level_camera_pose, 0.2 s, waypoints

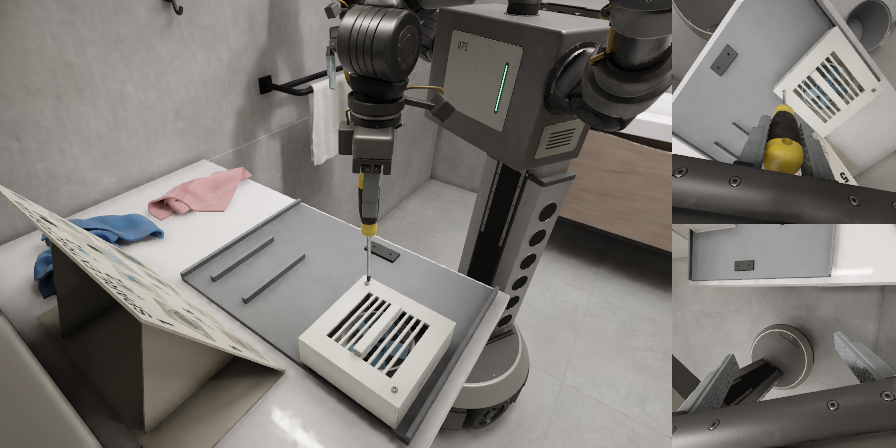R 47 254 919, 4 90 -43, -91 20 35, 110. L 50 295 463, 1 100 0, -12 0 -99, 31. Base. Camera 527, 0 59 81, 100 0 0
R512563480504590457409520535110 L512574366501600500488500401031 B500500500

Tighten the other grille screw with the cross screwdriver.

L512574365501600500530500405022
